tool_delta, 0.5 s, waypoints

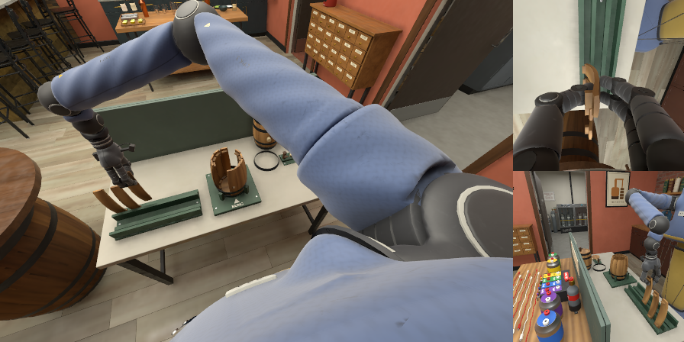R -520 636 450, 6 98 -17, 32 -18 -93, 3, tips 0 -17 176, 15 9 178, -15 9 177. Base. Camera 890, 0 79 62, 100 0 0

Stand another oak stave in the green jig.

R599526472498495525498t500522490i500483492m500483492 B500500500
